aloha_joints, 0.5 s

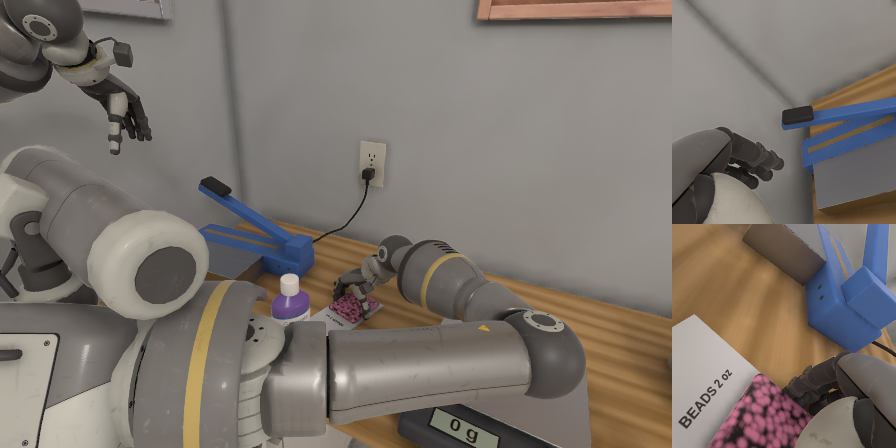R joints 128 89 -91 115 101 -48 -24, 637 -341 813, 1 0 -100, 72 70 1, 76, tips 13 -5 104, 17 83 106, 3 85 105, -10 87 102, -24 87 86. L joints 169 26 -63 105 95 -115 80, 578 39 1196, 0 0 -100, -100 0 0, 81, tips 13 10 103, 18 -89 104, 3 -89 105, -11 -90 102, -24 -88 86. Torso joints 64. Camera -14 -283 1331, 90 -3 -43, -2 -100 2
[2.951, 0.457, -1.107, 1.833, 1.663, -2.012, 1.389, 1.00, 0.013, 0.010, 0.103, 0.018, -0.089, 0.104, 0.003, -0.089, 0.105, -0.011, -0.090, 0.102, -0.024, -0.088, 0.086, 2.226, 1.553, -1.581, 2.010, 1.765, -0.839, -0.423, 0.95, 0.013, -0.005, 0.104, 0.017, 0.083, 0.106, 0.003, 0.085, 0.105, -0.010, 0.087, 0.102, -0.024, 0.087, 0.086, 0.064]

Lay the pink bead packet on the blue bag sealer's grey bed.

[2.955, 0.456, -1.105, 1.831, 1.664, -2.014, 1.389, 1.00, 0.013, 0.010, 0.103, 0.018, -0.089, 0.104, 0.003, -0.089, 0.105, -0.011, -0.090, 0.102, -0.024, -0.088, 0.086, 2.230, 1.556, -1.571, 2.013, 1.772, -0.853, -0.422, 0.76, 0.013, -0.003, 0.104, 0.017, 0.080, 0.106, 0.003, 0.082, 0.106, -0.011, 0.082, 0.102, -0.024, 0.080, 0.090, 0.063]
